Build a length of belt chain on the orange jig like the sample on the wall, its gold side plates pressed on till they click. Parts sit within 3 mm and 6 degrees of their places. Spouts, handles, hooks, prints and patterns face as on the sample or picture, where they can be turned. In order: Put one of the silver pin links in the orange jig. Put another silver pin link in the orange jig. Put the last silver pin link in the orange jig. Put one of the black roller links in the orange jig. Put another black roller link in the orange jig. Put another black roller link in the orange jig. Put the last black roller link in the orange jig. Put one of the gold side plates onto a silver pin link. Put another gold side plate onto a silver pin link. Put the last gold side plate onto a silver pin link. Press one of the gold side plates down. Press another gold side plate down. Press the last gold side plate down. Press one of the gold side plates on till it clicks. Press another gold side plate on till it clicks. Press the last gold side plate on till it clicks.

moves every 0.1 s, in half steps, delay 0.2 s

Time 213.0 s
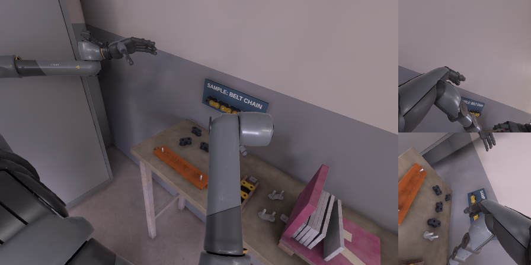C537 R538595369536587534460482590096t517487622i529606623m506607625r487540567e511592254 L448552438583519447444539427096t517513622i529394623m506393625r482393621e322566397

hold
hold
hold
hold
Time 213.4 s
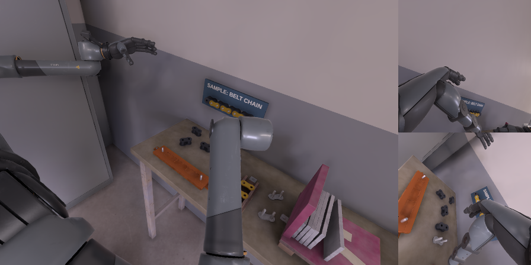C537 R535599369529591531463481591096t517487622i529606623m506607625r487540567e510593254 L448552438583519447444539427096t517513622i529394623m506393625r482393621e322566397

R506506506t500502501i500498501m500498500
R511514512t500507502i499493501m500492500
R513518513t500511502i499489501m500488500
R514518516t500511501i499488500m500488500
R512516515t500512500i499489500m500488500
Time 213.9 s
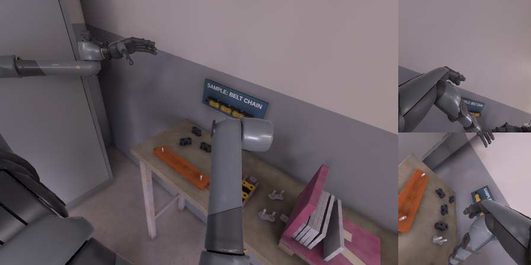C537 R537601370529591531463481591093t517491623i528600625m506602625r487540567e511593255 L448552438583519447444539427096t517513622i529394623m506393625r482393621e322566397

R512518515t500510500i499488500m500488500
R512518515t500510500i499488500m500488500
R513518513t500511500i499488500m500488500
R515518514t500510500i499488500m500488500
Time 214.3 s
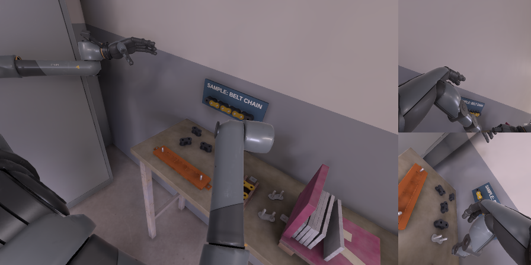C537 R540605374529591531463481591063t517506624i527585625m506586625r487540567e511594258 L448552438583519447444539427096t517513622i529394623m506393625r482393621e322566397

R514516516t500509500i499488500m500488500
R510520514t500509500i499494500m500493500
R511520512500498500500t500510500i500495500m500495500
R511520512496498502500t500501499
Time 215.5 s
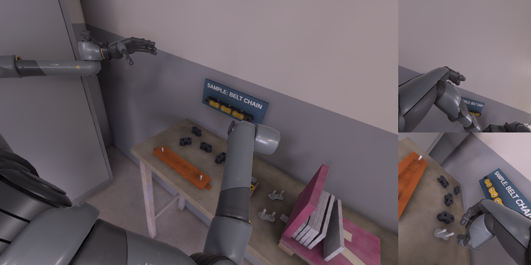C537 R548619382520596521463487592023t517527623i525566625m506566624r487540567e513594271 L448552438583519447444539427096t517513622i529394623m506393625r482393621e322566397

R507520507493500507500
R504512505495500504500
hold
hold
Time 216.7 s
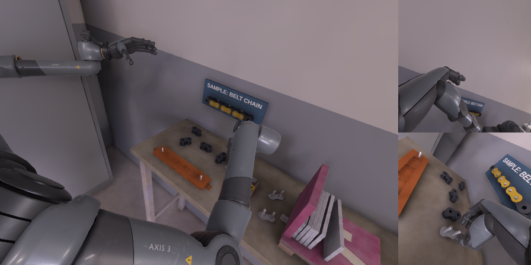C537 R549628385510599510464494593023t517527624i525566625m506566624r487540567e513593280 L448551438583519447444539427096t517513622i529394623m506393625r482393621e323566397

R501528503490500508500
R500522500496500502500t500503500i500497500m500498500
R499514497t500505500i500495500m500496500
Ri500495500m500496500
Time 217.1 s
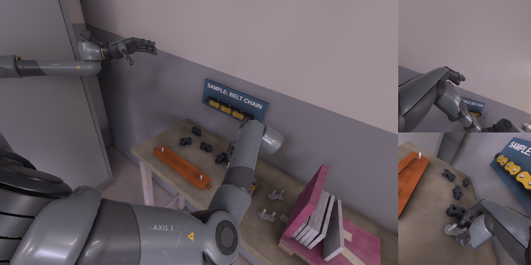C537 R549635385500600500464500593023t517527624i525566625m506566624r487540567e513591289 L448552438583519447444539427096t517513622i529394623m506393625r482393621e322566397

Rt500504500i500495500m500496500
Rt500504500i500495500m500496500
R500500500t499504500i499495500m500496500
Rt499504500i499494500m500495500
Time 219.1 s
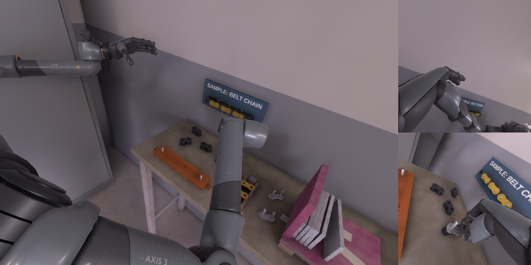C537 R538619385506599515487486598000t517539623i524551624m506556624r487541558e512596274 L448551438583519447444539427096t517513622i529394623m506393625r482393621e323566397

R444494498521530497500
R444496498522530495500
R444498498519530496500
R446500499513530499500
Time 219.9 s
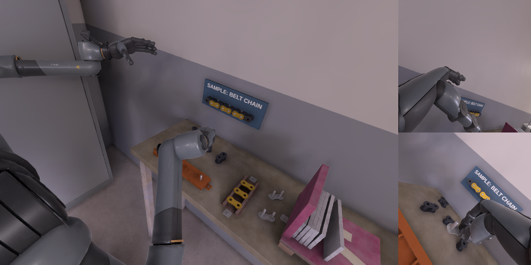C537 R514618385521593532531463588000t517539623i524551624m506556624r487542557e491617265 L448552438583519447444539427096t517513622i529394623m506393625r482393621e323566397

R451512503483530515500
R450512504483528515500
R448514503485528517500
R450516501485530517500
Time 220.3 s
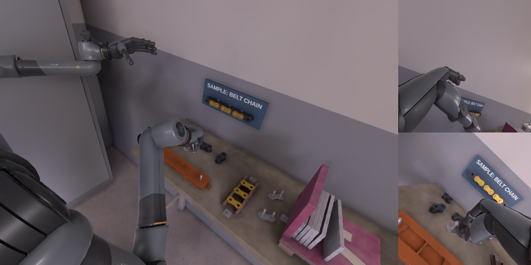C537 R501620385514598515557479580000t517539623i524551624m506556624r487542557e482622279 L448552438583519447444539427096t517513622i529394623m506393625r482393621e322566397

R451518503485530517500
R451516503485530517500
R454516502483528515500e487496544
R466520502488520511500e507492526
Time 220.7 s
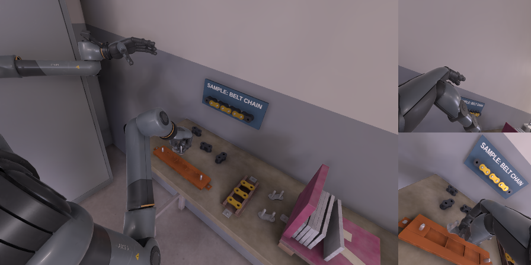C537 R492624385505600504574494567000t517539623i524551624m506556624r487542557e476623288 L448552438583519447444539427096t517513622i529394623m506393625r482393621e322566397

R485522502494510506500e506496506
R496516500e501500498
hold
hold
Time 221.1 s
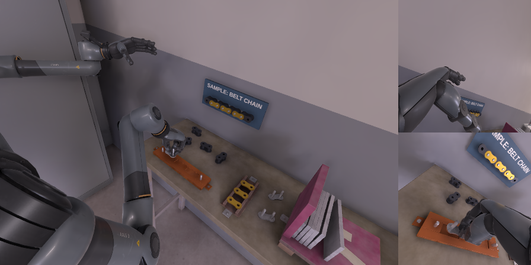C537 R485628385498600497582504557000t517539623i524551624m506556624r487542557e475622294 L448552438583519447444539427096t517513622i529394623m506393625r482393621e322566397

hold
R499504502500496500500
R498510503500494500500
R498514503499492497500
R499512502499492497500
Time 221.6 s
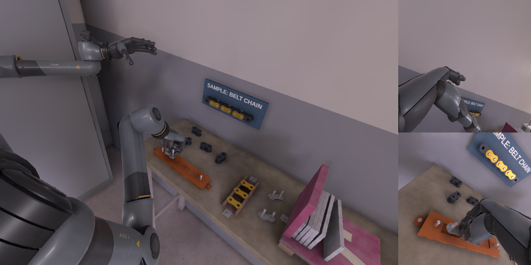C537 R485629385498600496581504559000t517539623i524551624m506556624r487542557e475623294 L448552438583519447444539427096t517513622i529394623m506393625r482393621e322566397

R500510500
R500508500
R500508500
R499506502
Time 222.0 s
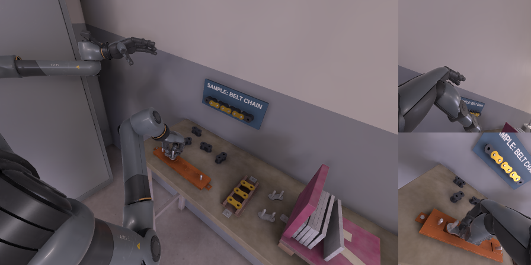C537 R485632386499600496578503562000t517539623i524551624m506556624r487542557e476623292 L448552438583519447444539427096t517513622i529394623m506393625r482393621e322566397

R500504504
R499502506503500499500
R499502502511500497500
R499502494515500495500
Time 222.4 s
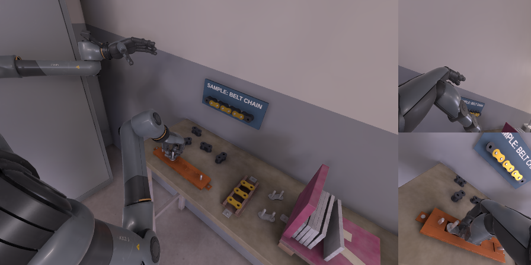C537 R485633386499600496578503562000t517539623i524551624m506556624r487542557e476623292 L448552438583519447444539427096t517513622i529394623m506393625r482393621e322566397

R499502494514500497500
R499502494511500497500
R500502496508500498500t500511496i500497499r500501499
R501500498503500499500
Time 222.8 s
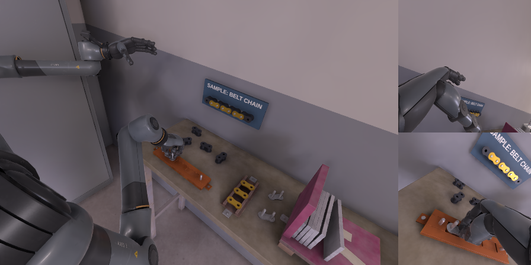C537 R485634386502600505578496562000t517539623i524551624m506556624r487542557e475624287 L448551438583519447444539427096t517513622i529394623m506393625r482393621e322566397

hold
hold
Rt500506498i500498499m500495498
R500498500t500502500i500499500m500498500
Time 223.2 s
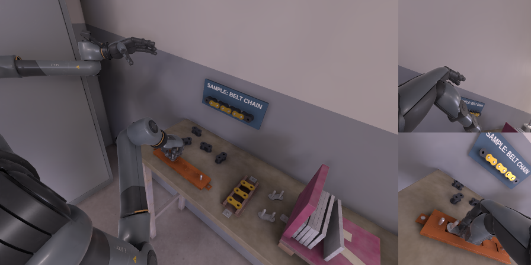C537 R485634386502600508578493562000t516540623i524551624m506556624r486543556e475624285 L448552438583519447444539427096t517513622i529394623m506393625r482393621e322566397

Rt500499500i500501500m500501500
Rt500499500i500501500
Rt500499499i500502499m500502499
R498496499t500501500i500499500m500499500
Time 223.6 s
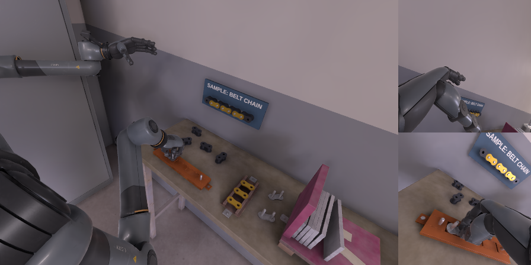C537 R485634386502600508578493562000t516538624i524552625m506557625r486543556e475624285 L448552438583519447444539427096t517513622i529394623m506393625r482393621e322566397

R498482499t500498500i500503500m500502500
R503466499t500492500i501513500m500509500r500499503
R515450495502498497500t500490500i501515499m500512499r500499505
R532444487503498495500t500493500i501512500m500508500r500499505
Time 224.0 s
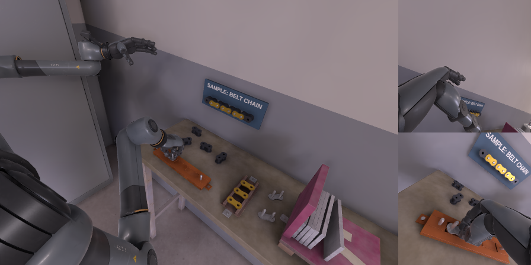C537 R485632386502600508578493562002t516538623i524553624m506558625r486543556e475624286 L448552438583519447444539427096t517513622i529394623m506393625r482393621e322566397

R563460475506496490500i500503500m500501500r500499505
R587478467511492486500i500499501m500497501r500499505e543490439
R597486462512490484500r500499504
R600486461512492481500r500499503
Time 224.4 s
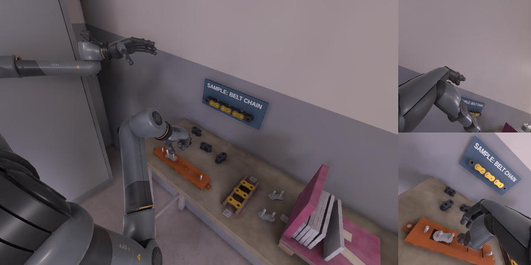C537 R492622384507599511576488563023t516529623i525567624m506568624r487542562e479623285 L448552438583519447444539427096t517513622i529394623m506393625r482393621e322566397

R598488460512492481500
R597492462512492484500
R596494463512492484500
R600496461511492483500e516474432
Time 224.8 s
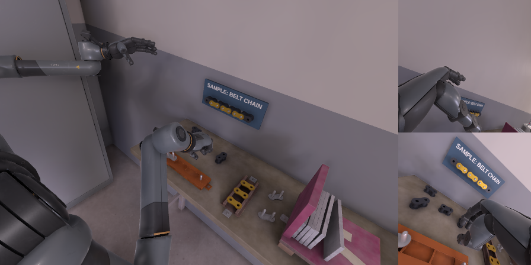C537 R514619375519596521569472567021t516528623i525566625m506565625r487540566e486620268 L448552438583519447444539427096t517513622i529394623m506393625r482393621e322566397

R602500462500492488500e528466447
R599502465490492496500e540460471
R600504468483494501500e550454484
R600506468476494504500
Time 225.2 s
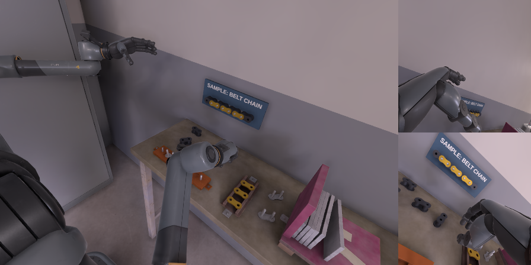C537 R536618367527592527561462569021t516528623i525566625m506565625r487540567e491614255 L448551438583519447444539427096t517513622i529394623m506393625r482393621e322566397

R601506466474494505500
R598510467475494506500
R600512468475494506500
R600512468475494506500
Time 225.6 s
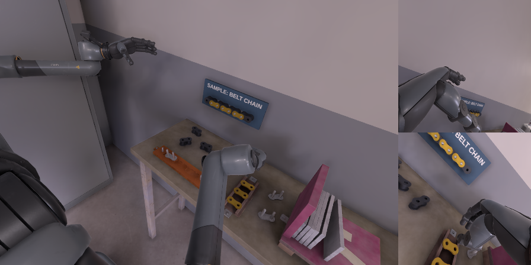C537 R559619360523596513558475578021t516528623i525566625m506565625r487540567e503603253 L448552438583519447444539427096t517513622i529394623m506393625r482393621e322566397

R589512471476494504500
R577514475479494503500
R553516483487496501500
R527518491493498500500
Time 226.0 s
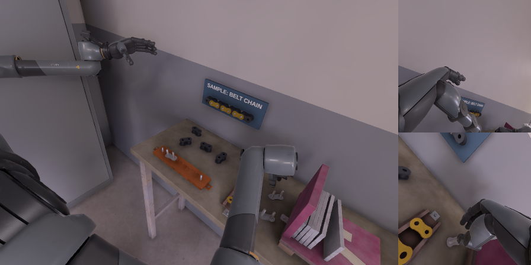C537 R580622352519598496554493584021t516528623i525566625m506565625r487540567e512593259 L448552438583519447444539427096t517513622i529394623m506393625r482393621e322566397

R508514495
hold
hold
hold
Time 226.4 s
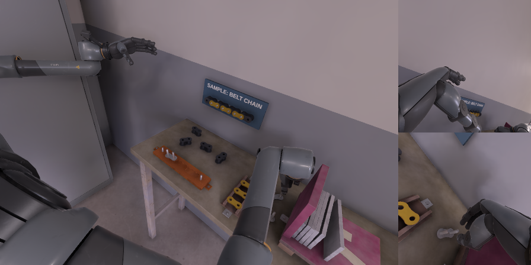C537 R588625350518598489553500585021t516528623i525566625m506565625r487540567e514590263 L448552438583519447444539427096t517513622i529394623m506393625r482393621e322566397

R480496506506500499500t501499501i500501500m500501500
R458490514511500497500
R436484519515498495500t500499500
R419480525520498494500
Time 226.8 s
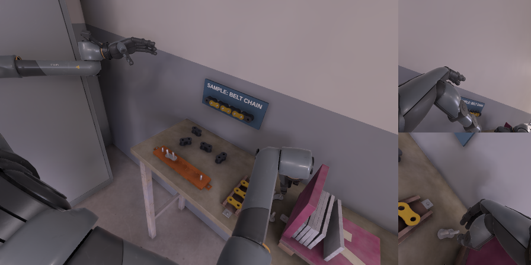C537 R586625350518598491553498585021t516528623i525566625m506565625r487540567e514591262 L448552438583519447444539427096t517513622i529394623m506393625r482393621e322566397

R407480529523498493500
R404480529525498494500
R403482531525496494500
R401484530526496493500
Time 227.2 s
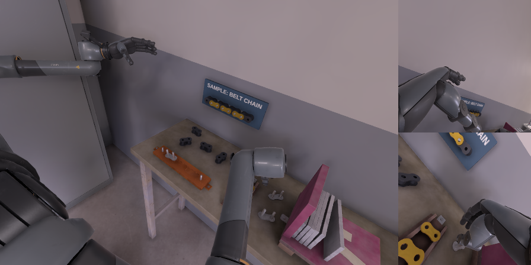C537 R569621356523597505551484584023t517527624i525567625m506566625r487540567e508597254 L448552438583519447444539427096t517513622i529394623m506393625r482393621e323566397

R400488532526496493500
R400490532522498495500
R401492535507498500500
R400494539494500506500
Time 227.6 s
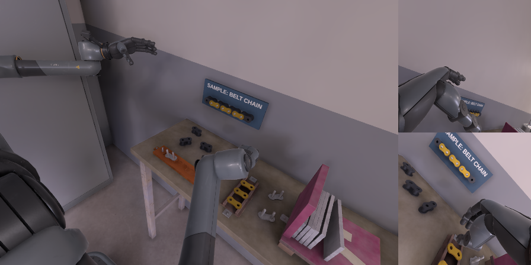C537 R547617363528593525547464581023t517527623i525567625m506566625r487540567e497607250 L448552438583519447444539427096t517513622i529394623m506393625r482393621e323566397

R402496540487500509500
R403500538486500508500
R403504538483500508500
R401508537483500508500e503510570
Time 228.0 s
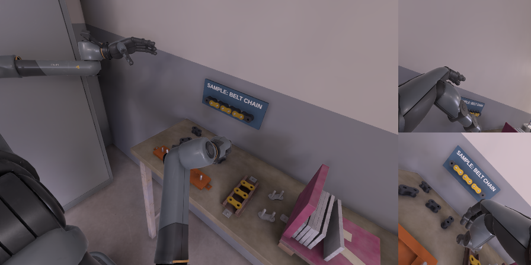C537 R525616371526594524548466581023t517527623i525567625m506566625r487540567e493614257 L448552438583519447444539427096t517513622i529394623m506393625r482393621e322566397

R401512537485500509500
R403514538485498509500
R409512535485498509500
R423512529486500508500
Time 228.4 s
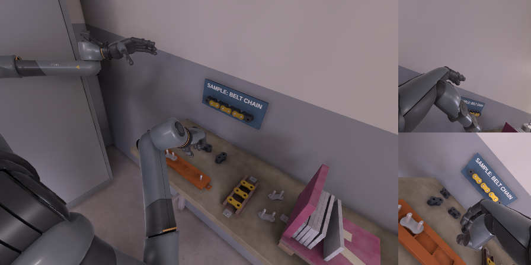C537 R504618379520597513550479584023t517527623i525567625m506566625r487540567e492616272 L448552438583519447444539427096t517513622i529394623m506393625r482393621e322566397

R448516519491500506500
R473520509495500504500
R492514502
hold
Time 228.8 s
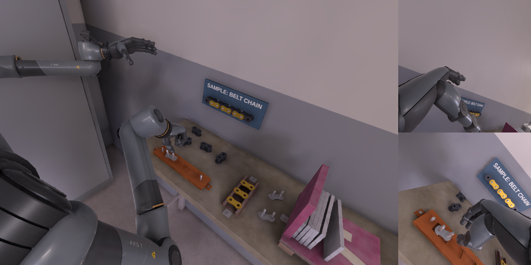C537 R487621385515599503551490585023t517527623i525567625m506566625r487540567e488618285 L448552438583519447444539427096t517513622i529394623m506393625r482393621e322566397

hold
hold
R500510500
R500522500504500500500
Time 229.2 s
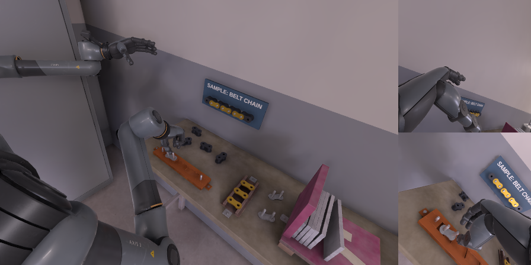C537 R486623385514599502551491585023t517527623i525567625m506566625r487540567e487619286 L448552438583519447444539427096t517513622i529394623m506393625r482393621e322566397

R500532500
R498536499503498502500
R500532500
R501524498t500503500i500497500m500496500
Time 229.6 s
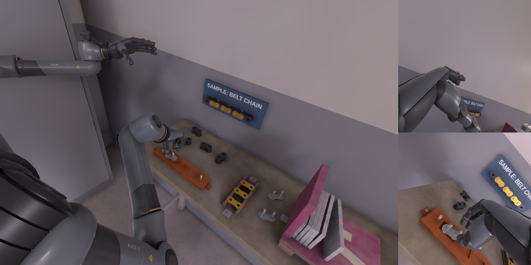C537 R486627386514599504551489585023t517527623i525567625m506566625r487540567e487620283 L448552438583519447444539427096t517513622i529394623m506393625r482393621e322566397

R500514500t500505500i499495500m500494500
Ri499495500m500494500
Rt500504500i499494500m500494500
Rt500504500i499494500m500494500
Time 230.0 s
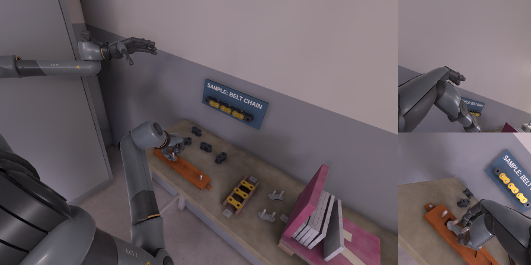C537 R486633386513599505551489586018t517529623i525564625m506563625r487540567e486620280 L448552438583519447444539427096t517513622i529394623m506393625r482393621e322566397

Rt500504500i499494499m500494499
Rt500504500i499494499m500494499
Rt500504500i499495500
Rt500501500i500499501m500499500
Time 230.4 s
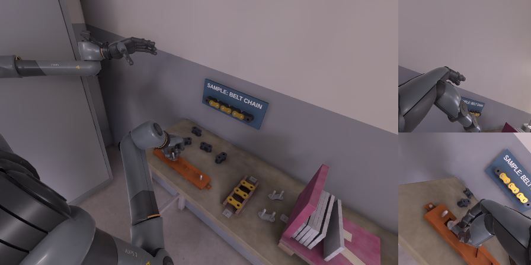C537 R486633386513599505551489586005t517534624i524557625m506556625r487540567e486620280 L448552438583519447444539427096t517513622i529394623m506393625r482393621e322566397

Rt501505498i500500499m500498499r500500499
Rt501510497i500498498m500496498r500500497
Rt501512496i500496498m500495497
R500494500499502502500t501510497i500495498r500500497
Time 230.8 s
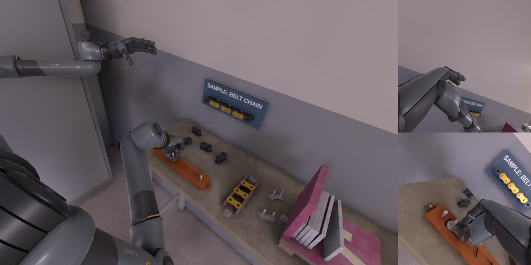C537 R486633386513599505551489586002t517536624i524554625m506554625r487540566e486620280 L448552438583519447444539427096t517513622i529394623m506393625r482393621e322566397

R500488500499504506500t501510497i500494498m500494497r500500497e504496509
R502488501494508513500r500500497
R503490502491510518500r500500497
R502492504492510521500r500500497
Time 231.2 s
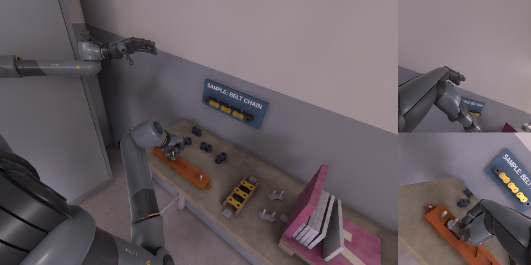C537 R485632386511599504552491585000t517538623i524554624m506553624r487540562e486620281 L448552438583519447444539427096t517513622i529394623m506393625r482393621e322566397

R502494501493510519500
R500494500495506511500r500501498
hold
hold
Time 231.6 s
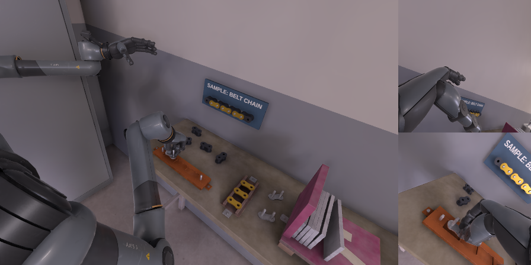C537 R486630386496600498559504581000t517538623i524554624m506553624r487540559e484620286 L448552438583519447444539427096t517513622i529394623m506393625r482393621e322566397

Rr500501499
R500502500
R498506499497496498500
R498510499495492497500
R498510499
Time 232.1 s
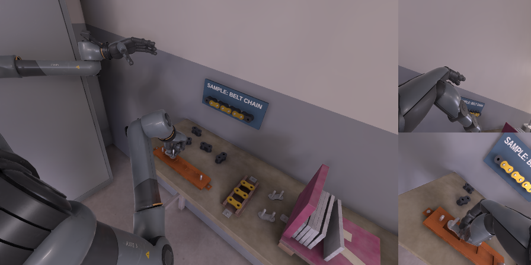C537 R486630386495600497559505580000t517538623i524554624m506553624r487542557e484620287 L448552438583519447444539427096t517513622i529394623m506393625r482393621e322566397

R500510500
R500508500
R500504500
R498502503
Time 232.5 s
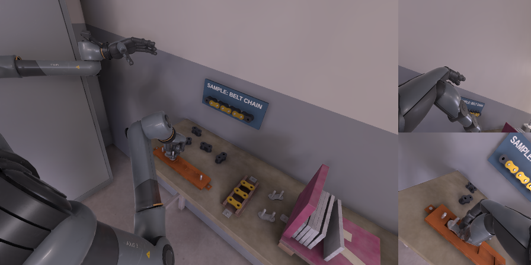C537 R485632386496600495557506582000t517538623i524554624m506553624r487542557e484620287 L448552438583519447444539427096t517513622i529394623m506393625r482393621e322566397

R499502506503500499500
R499504502509500496500
R500504496515500495500
R499502494517500496500
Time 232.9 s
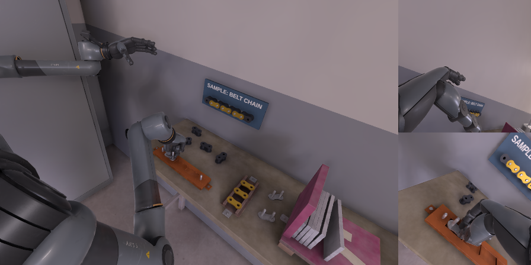C537 R485633387497600496557506582000t517538623i524554624m506553624r487542557e484620287 L448552438583519447444539427096t517513622i529394623m506393625r482393621e322566397

R499502494511500497500
R500502496506500499500
hold
hold
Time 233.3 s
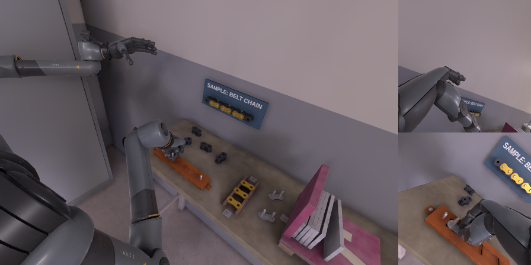C537 R485634386500600506557495582000t517538623i524554624m506553624r487542557e483622280 L448552438583519447444539427096t517513622i529394623m506393625r482393621e322566397

hold
R500500500t500505498i500497499m500497499
Rt500499500i500499500m500499500
R500498500i500501500m500501500
Rt500499500i500502500m500502500
Rt500499500i500503500m500503500
Rt500497500i500503500m500503500
